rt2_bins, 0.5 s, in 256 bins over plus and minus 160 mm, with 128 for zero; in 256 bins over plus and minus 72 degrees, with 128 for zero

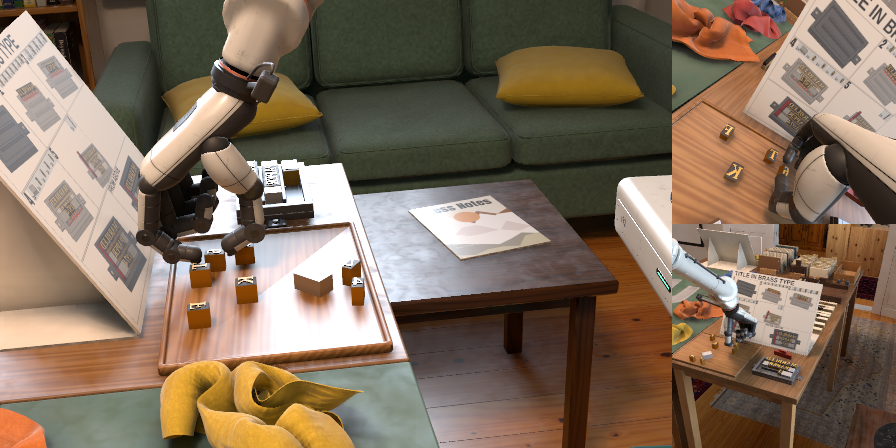R 679 54 23, -18 -1 -98, 98 3 -18, 10, tips 25 44 155, 25 89 157, 9 62 105, -14 58 94, -31 55 85. Camera 503 997 474, 4 -91 -40, -100 -2 -5

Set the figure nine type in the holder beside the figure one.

0 128 128 125 128 128 128 247 128 131 127 129 123 126 128 128 127 128 128 127 129 129 127
